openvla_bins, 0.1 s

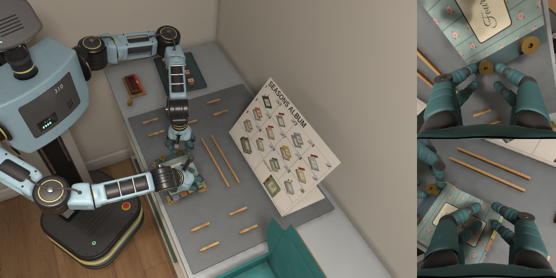R -56 139 1227, 37 8 93, 79 50 -36, 17, tips 19 -16 131, 19 17 131, -19 16 131, -19 -16 131. L -109 33 1321, -4 61 79, -100 -9 2, 27, tips 19 22 131, 19 -22 131, -19 -22 131, -19 21 131. Base. Camera 1132, 4 -61 -79

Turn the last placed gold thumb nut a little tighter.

128 128 128 128 128 128 39 128 128 128 128 128 128 128 128 128 128 128 128 128 128 128 128 128 128 44 128 125 128 128 130 128 128 130 128 128 126 128 128 128 128
